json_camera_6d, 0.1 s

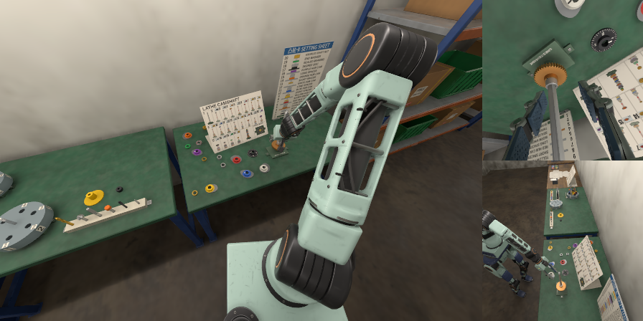R 204 -115 891, 2 8 100, -100 -2 2, 56. Base. Camera 803, 0 -63 -78
{"arm": {"position": [0.204, -0.115, 0.891], "rotation": [-0.022, 0.996, -0.083, -1.000, -0.020, 0.023], "gripper": 0.056}, "base": [0.000, 0.000, 0.000]}

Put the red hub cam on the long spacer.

{"arm": {"position": [0.162, -0.103, 0.859], "rotation": [-0.029, 0.993, -0.118, -0.999, -0.025, 0.029], "gripper": 0.056}, "base": [0.000, 0.000, 0.000]}
